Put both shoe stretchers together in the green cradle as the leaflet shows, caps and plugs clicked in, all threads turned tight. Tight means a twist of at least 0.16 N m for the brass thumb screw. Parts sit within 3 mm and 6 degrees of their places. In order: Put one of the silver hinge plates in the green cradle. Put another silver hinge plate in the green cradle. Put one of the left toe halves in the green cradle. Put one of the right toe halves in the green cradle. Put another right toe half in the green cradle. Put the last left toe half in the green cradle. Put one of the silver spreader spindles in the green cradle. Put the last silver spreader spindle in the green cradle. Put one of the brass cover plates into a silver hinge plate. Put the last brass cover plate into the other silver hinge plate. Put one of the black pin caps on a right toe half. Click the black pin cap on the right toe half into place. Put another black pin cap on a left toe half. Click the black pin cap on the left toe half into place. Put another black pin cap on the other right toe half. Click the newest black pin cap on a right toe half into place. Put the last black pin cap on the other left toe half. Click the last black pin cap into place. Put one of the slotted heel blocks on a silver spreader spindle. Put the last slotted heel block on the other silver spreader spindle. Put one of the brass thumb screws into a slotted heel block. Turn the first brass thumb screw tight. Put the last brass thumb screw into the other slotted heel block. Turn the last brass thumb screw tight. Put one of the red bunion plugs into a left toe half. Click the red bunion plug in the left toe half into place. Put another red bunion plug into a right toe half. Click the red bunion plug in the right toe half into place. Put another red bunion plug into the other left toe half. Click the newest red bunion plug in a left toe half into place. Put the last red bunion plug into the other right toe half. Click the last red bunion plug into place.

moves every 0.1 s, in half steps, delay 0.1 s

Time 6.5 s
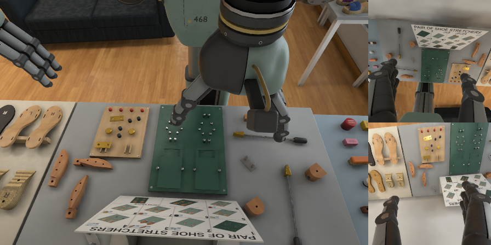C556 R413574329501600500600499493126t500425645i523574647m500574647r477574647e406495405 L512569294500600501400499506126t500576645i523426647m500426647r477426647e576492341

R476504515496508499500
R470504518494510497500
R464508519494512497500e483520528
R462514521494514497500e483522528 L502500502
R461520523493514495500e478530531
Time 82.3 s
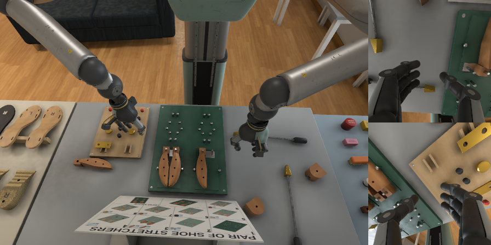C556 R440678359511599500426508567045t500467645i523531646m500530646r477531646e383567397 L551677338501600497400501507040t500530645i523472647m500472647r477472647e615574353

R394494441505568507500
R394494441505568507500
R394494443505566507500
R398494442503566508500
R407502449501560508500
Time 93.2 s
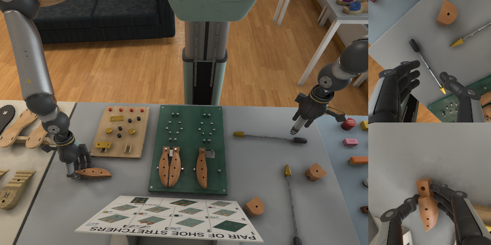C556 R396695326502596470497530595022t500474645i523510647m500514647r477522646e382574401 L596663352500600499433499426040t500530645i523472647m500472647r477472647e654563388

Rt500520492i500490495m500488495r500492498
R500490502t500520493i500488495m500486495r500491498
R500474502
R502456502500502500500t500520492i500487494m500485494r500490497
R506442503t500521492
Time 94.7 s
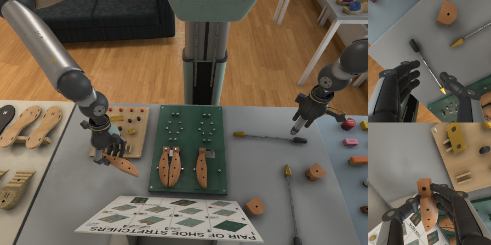C556 R438673330495598481550519585019t500478644i523510646m500514647r477520646e393569382 L596663352500600499433499426040t500530645i523472647m500472647r477472647e654564388

R633498516506550497500e595522408
R631498514506550497500e612500408
R633498514504550498500e632474407
R628498512504548500500e637466421
R627498515504548500500e642474438
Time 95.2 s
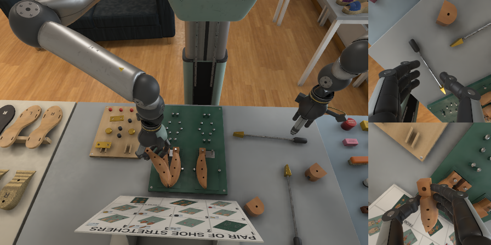C556 R474673333489599489583515554019t500478644i523510646m500514647r477520646e424567357 L596663352500600499433499426040t500530645i523472647m500472647r477472647e654563388

R631496514502550502500e651480451
R627496515502548502500e645492470 Le497500494
R627498517502548502500e645494484
R619502514500546502500e643490497
R602516514500540502500e626506507
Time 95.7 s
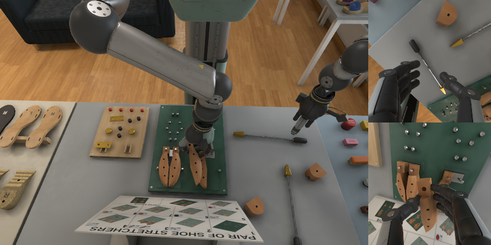C556 R510673336483599499598517512019t500478644i523510646m500514647r477520646e465563349 L597663352500600499433499426040t500530645i523472647m500472647r477472647e654563388

R572524509500528502500
R533532506
R506526503
R498510502498500498500
Rt500526489m500480491r500485495
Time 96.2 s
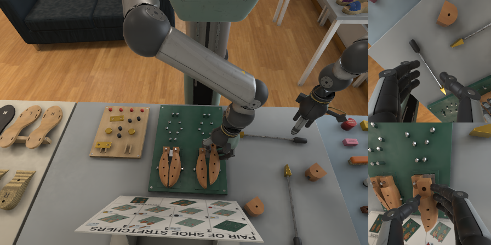C556 R523680337481598502598519495019t500478644i523510646m500514647r477520646e477568351 L597664352500600499433499426040t500530645i523472647m500472647r477472647e654563388

R498498502
hold
R498498502
hold
hold
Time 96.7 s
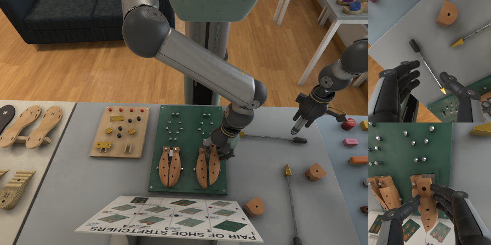C556 R523680337482598501598518495018t500478644i523510646m500514647r477520646e477568351 L597664352500600499433499426040t500530645i523472647m500472647r477472647e654563388

hold
hold
R496498502
hold
R497496504
hold
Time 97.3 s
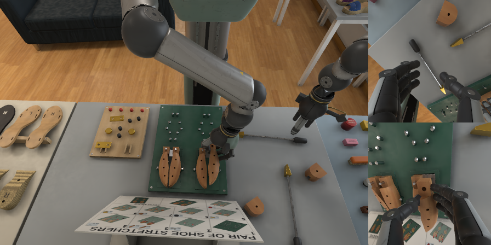C556 R523679337482598501598518495018t500478644i523510646m500514647r477520646e476568351 L597664352500600499433499426040t500530645i523472647m500472647r477472647e654563388

hold
hold
R498506500500506500500
R500514498502510500500
R500518498
R498514500500502498500
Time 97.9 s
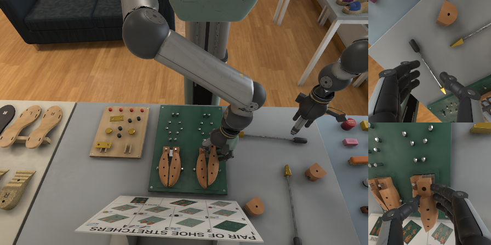C556 R523682337482598503598518491018t500478644i523510646m500514647r477520646e477571352 L597663352500600499433499426040t500530645i523472647m500472647r477472647e654563388

hold
R498500502
Rt500525490r500485494
hold
hold
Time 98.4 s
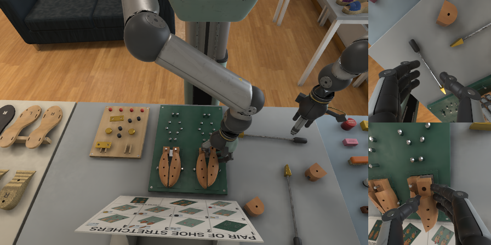C556 R523683337483598503598518491019t500477644i523510646m500514647r477520646e477571352 L597663352500600499433499426040t500530645i523472647m500472647r477472647e654563388

hold
hold
R496514502
R497528504
R497532504
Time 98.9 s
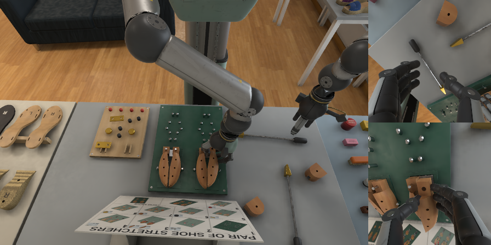C556 R523686337483598503598518491019t500477644i523509646m500514647r477520646e478574352 L597663352500600499433499426040t500530645i523472647m500472647r477472647e654563388

R498528502
R498516502
hold
R498498502
hold
Rt500520493i500487494m500485493r500489496
Rt500507498i500496498m500495498r500496499
Rt500499500i500501500m500501500r500501500
hold
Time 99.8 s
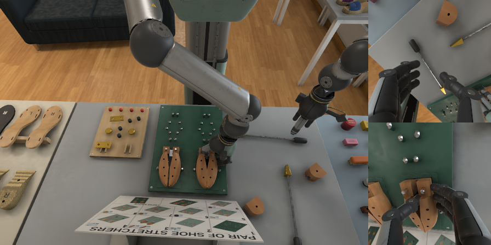C556 R523690337483598503598518491020t500476644i523510647m500514647r477520646e479576353 L597663352500600499433499426040t500530645i523472647m500472647r477472647e654563388

R500500502i500501500m500501500r500501500
R502500504t500499500r500501500
Rt500499500i500502500m500502500r500502500
hold
R500498502i500501500m500501500r500500499
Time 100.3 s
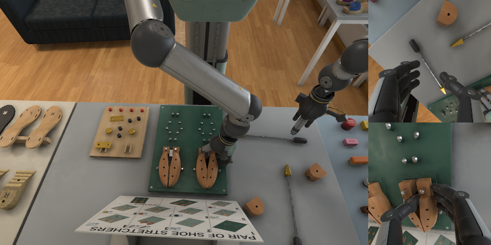C556 R523691337483598503598518491025t500474644i523512647m500516647r477522646e479577353 L597664352500600499433499426040t500530645i523472647m500472647r477472647e654563388

Rr500499500
Rr500498500
Rt500500499
hold
R498496502 L496500502500498500500t500499500i500502500m500502500r500502500
R498482502 L493510507500490500500t500495500i500505500m500505500r500505500
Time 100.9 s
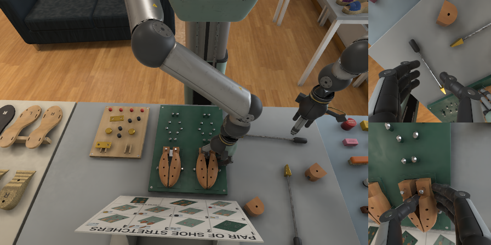C556 R524690337483598503598518491026t500473644i523513647m500517647r477521646e479577353 L596664352500600499433499425040t500530645i523472647m500472647r477472647e654563388

R498462502t500501500 L486524514500478500500m500505500
R496444502e491458493 L477542523500458500500t500495500i500505500m500505500r500505500
R492430503 L467560530500442500500t500495500i500505500m500504500r500505500
R484424504t500500501i500504500m500503500r500501501 L466566532500438500500t500499500i500501500m500501500r500501500
R475424507t500500501i500507500m500506500 L469562528500444500500t500496499i500502499m500502499r500502499
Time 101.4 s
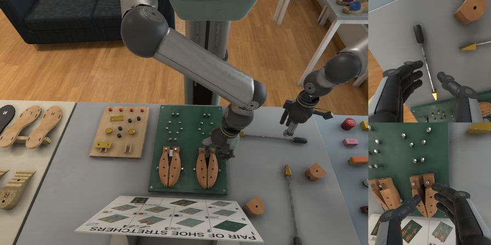C556 R522675337483598503598518491026t500474644i523513647m500517647r477521646e474566351 L590677358500600500469500405028t500524645i523479647m500479647r477479646e650570383

R455424510500500498500i500509500r500501501 L478548521500462500500t500499500i500501500m500501500r500501500
R435430516500500496500t500501501i500507500m500504499r500501500e435424496 L489532511500482500500
R414448521t500502500e417428500 L495514505498494500500t500497499i500502500m500502500r500502500
R396466525501500496500e396458507 Lt500493498i500504499m500504499r500504499
R382482527501500496500t500502500 Lt500501500i500499500m500501500r500499500
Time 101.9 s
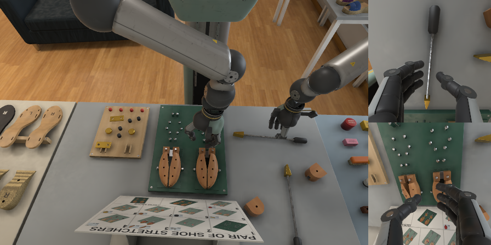C556 R503659342486599502599514491030t500474645i523522647m500523646r477522646e452550350 L588685361500600499487499401022t500521644i523481646m500481646r477481646e648575381

R376494525499500494500 Lt500499500i500501500m500501500r500501500
R372500528499500494500 Lt500502502i500498501m500498501r500498501
R375498530500500496500 Lt500501501
R377498529500500496500 Lm500499500
R373500530500500496500
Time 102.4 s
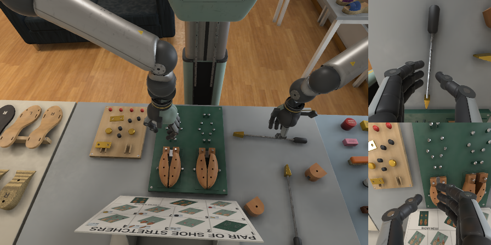C556 R470659349491600501599509491029t500476645i523522647m500523646r477522646e416548362 L587685361499600499487499401023t500521645i523480647m500480647r477480647e648575381

R371500530500500496500
R375500530501500496500
R374500528500500496500
R373500530499500494500
R373498532e414536638
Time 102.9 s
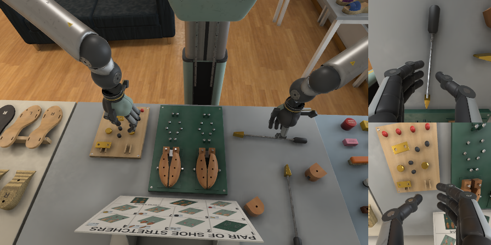C556 R436659357497600501600503491029t500476645i523522647m500523646r477522646e385551393 L587685361499600499487499401023t500521645i523480647m500480646r477480647e648575381

R375500532500502496500
R385504528500502496500
R404510522500500498500
R443520513
R477526507500500500500
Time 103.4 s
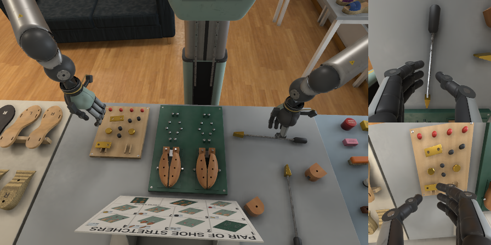C556 R409662364501600500600499490029t500476645i523522647m500523646r477522646e374559420 L587685361500600499487499401023t500521645i523480647m500480646r477480647e648575381

R496516502
hold
hold
hold
hold
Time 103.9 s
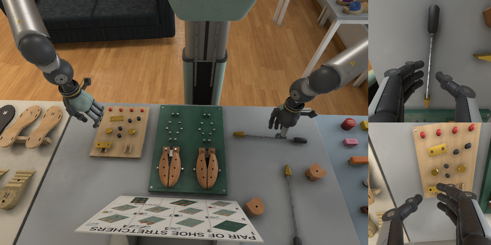C556 R408664364501600500600499490029t500476645i523522647m500523646r477522646e374559421 L587685361500600499487499401023t500521645i523480647m500480646r477480647e648575381

hold
R504498500
hold
hold
R502500502
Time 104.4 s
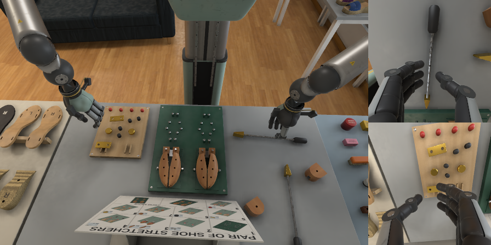C556 R408664363501600500600499490029t500476645i523522647m500523646r477522646e374559420 L587685361500600499487499401023t500521645i523480647m500480646r477480647e648575381

hold
hold
L500516502
L498534500
L498544502502500500500
L500544500
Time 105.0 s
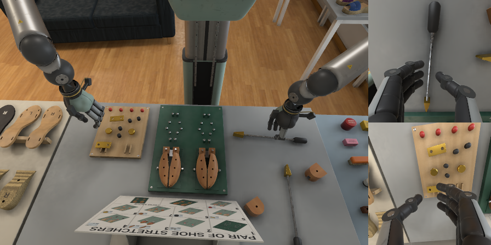C556 R408664363501600500600499490029t500476645i523522647m500523646r477522646e375559420 L587690361500600500487500401023t500521645i523480647m500480646r477480647e646578380

L500540502
L500530502
L500516502
hold
hold
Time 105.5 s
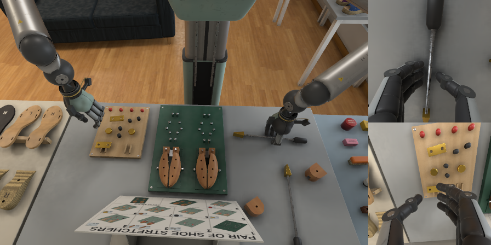C556 R408664364501600500600499490029t500476645i523522647m500523646r477522646e375559420 L586697360500600500487500401023t500521644i523480647m500480646r477480646e645581379

Lt500501501
hold
hold
Lt500502501
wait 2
L502502504t500498500i500504500m500503500r500503500
L502498504t500496500i500505500m500505500r500505500
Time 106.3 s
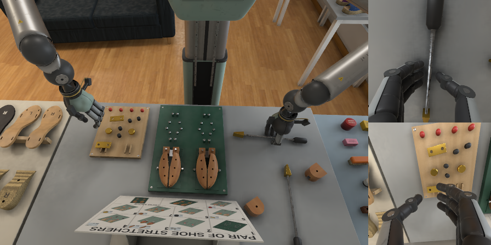C556 R408664363501600500600499490029t500476645i523522647m500523646r477522646e375559420 L586697360500600500487500401023t500521645i523480647m500480646r477480647e645581379

Li500505500r500505500
L500498502t500496500i500505500m500505500r500505500
Lt500496500i500505500m500505500r500505500
Lt500496500i500505500m500505500r500505500
Lt500496500i500505500m500505500r500505500
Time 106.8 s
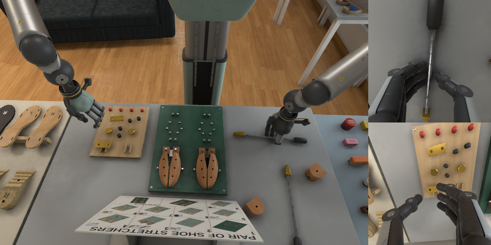C556 R408664363501600500600499490029t500476645i523522647m500523646r477522646e375559420 L587697361500600500487500401011t500516645i523487647m500487647r477487647e645581379

L502498502t500496500i500505500m500505500r500505500
Lt500496500i500506500m500505500r500505500
Lt500501500i500501500m500501500r500505500
Lt500497499i500502499m500501499r500501499
Lt500493497i500503498m500503498r500503498
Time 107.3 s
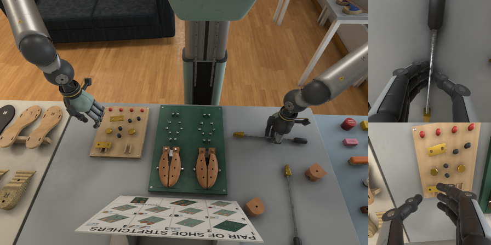C556 R408664363501600500600499490029t500476645i523522647m500523646r477522646e375559420 L587697361500600500487500401005t500514645i523491647m500491647r477492647e645581379

Lt500488495i500505497m500505497r500504497
L500496502m500505498
L500484502i500506498r500505498
L500468502
L498454502m500505498
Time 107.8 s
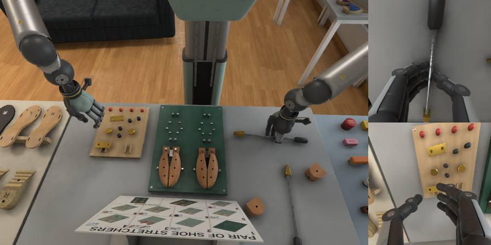C556 R408664363501600500600499490029t500476645i523522647m500523646r477522646e375559420 L587694361500600500487500401003t500512645i523492647m500492646r477492646e646580380

L498444502500498500500
L490438503500490500500e503470494
L476436505500482500500
L453442508500468498500
L429452511500452498500
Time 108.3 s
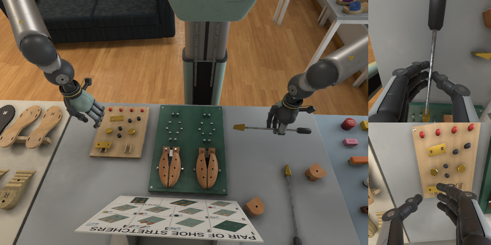C556 R409664364501600500600499490029t500476645i523522647m500523646r477522646e374560420 L581677361500600500502500400003t500512645i523492647m500492646r477492646e645573377

L407472515500438500500
L393488517500428500500e408506411
R500498502 L390496520502424500500e386494405
L391496517500424500500e379492416
L392498519500424500500e374486427
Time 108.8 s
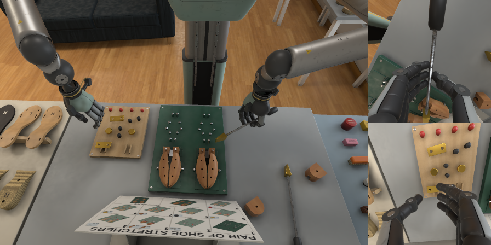C556 R408664363501600500600499490029t500476645i523522647m500523646r477522646e375560420 L552674366500600500563500422003t500512645i523492647m500492646r477492646e619574355

L392498519500422500500e370492441
L393498517500422500500e368492458
L394502519500424500500e378502471
L407512515500434500500e398522488
L429524513500448502500e419520498
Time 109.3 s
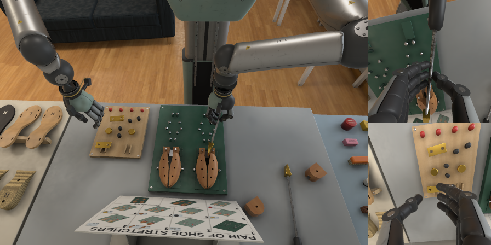C556 R408664363501600500600499490029t500476645i523522647m500523646r477522646e374560420 L522675371500600501598500481003t500512645i523492647m500492646r477492646e584575345

L461528509500468502500e447502498
L489528505e474506501
L502516502e494504501
Le500500500
hold
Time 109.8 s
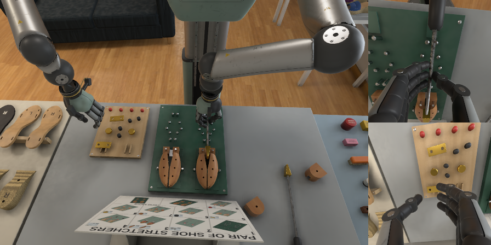C556 R408664363501600500600499490029t500476645i523522647m500523646r477522646e374560420 L517681372500600501600500495003t500512645i523492647m500492646r477492646e577576345

hold
hold
hold
hold
hold
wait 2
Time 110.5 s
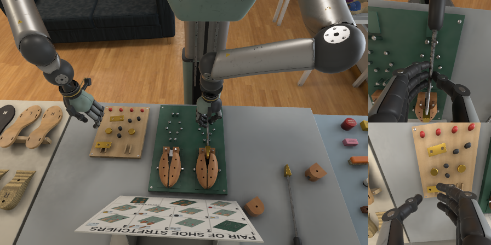C556 R408664363501600500600499490029t500476645i523522647m500523646r477522646e374560420 L517681372500600501600501495003t500512645i523492647m500492646r477492646e577576345

L504498501
hold
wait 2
L500504500500498504500
L500512500501498506500
L500516502
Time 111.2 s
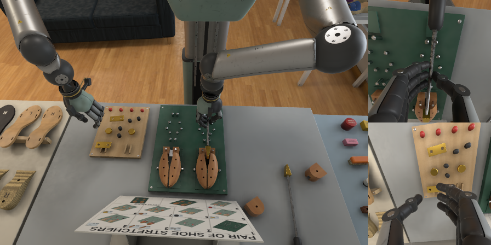C556 R408664363501600500600499490029t500476645i523522647m500523646r477522646e374560420 L517682372498600501600502496003t500512645i523492647m500492646r477492646e579577345

L502516502
hold
L502502502
hold
L502498502
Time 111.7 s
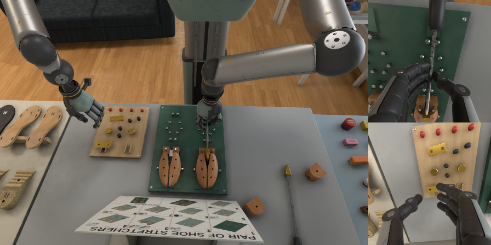C556 R408664363501600500600499490029t500476645i523522647m500523646r477522646e374560420 L517685372497600501600503496003t500512645i523492647m500492646r477492646e579579345

hold
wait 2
L501498496
L501498488
L502498482
L502498484
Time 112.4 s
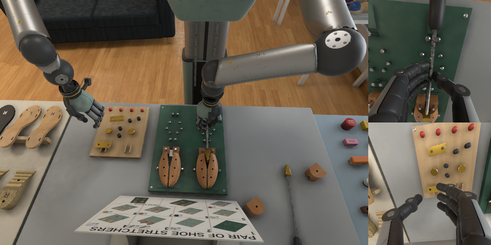C556 R408664363501600500600499490029t500476645i523522647m500523646r477522646e374560420 L517685369497600501600503496003t500512645i523492647m500492646r477492646e580578345

L501500490
L502504498
L502508504i500507497m500504499
L501512506
L501516506
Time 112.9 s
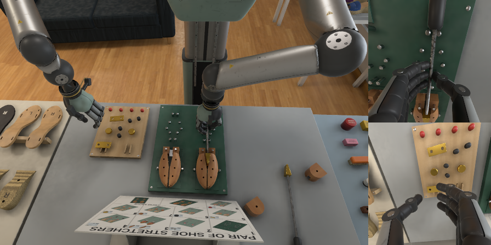C556 R408664363501600500600499490029t500476645i523522647m500523646r477522646e374560420 L517687368497600501600503496003t500512645i523492647m500492647r477492646e580580345

L503518506
L502516504
L502514504
L502508502
hold
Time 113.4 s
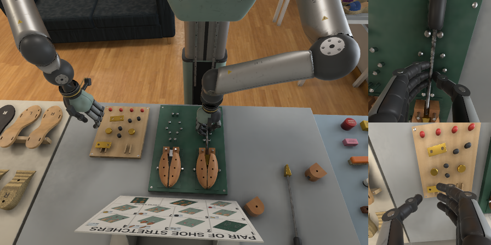C556 R408664363501600500600499490029t500476645i523522647m500523646r477522646e374560420 L517692368497600501600503496003t500512645i523492647m500492647r477492646e580583346

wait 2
L502498502t500495498i500503498m500502499r500502499
L502498502500498500500t500501500i500501500m500501500r500501500
Li500499500m500499500r500499500
Lt500501500m500499500
Lt500501500i500499500m500499500r500499500
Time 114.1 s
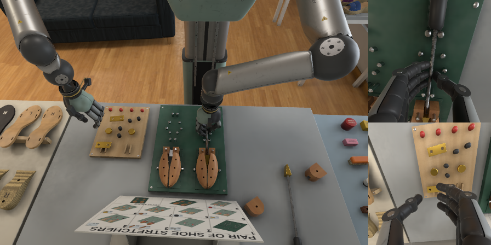C556 R408664363501600500600499490029t500476645i523522647m500523646r477522646e374560420 L517692368497600501600503497006t500514645i523490647m500490647r477490647e580583346

Lt500501500i500498500m500498500r500499500
Lt500504500i500496500m500496500r500496500
Lt500505500
Lt500505500
hold
L502496502t500501500i500499500m500499500
L502484502t500504500i500493500m500494500r500494500
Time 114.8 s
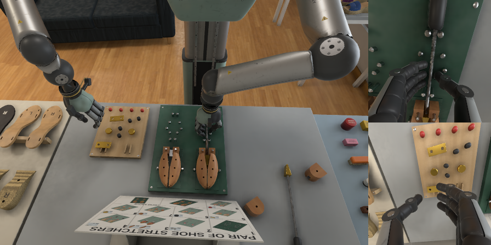C556 R408664363501600500600499490029t500476645i523522647m500523646r477522646e374560420 L517692368497600501600503497015t500519645i523487647m500486647r477486647e580583346

L504468500m500494500
L511448493t500502500
L524438479500502500500e529448490
L546456452e552450496
L568478429500502500500e571460503
